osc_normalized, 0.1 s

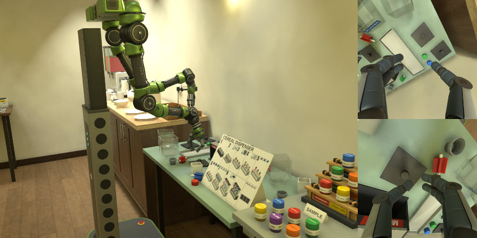R 460 -153 845, -9 18 -98, -58 79 20, 18, tips 0 -18 145, 12 17 146, -12 17 147. L 607 176 1070, 0 0 -100, 66 75 0, 57, tips 0 38 146, 12 -37 147, -12 -37 147. Base. Camera -429 -1952 1494, 39 89 -22, 91 -41 -4

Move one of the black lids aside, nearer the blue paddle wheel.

[0.019, -0.013, -0.019, -0.056, -0.029, -0.002, 0.47, 0.000, 0.000, 0.000, 0.000, 0.000, 0.000, 0.000, 0.000, 0.000, 0.000, 0.000, 0.000, 0.000, 0.000, 0.000, 0.08, 0.000, 0.000, 0.000, 0.000, 0.000, 0.000, 0.000, 0.000, 0.000, 0.000, 0.000, 0.000]
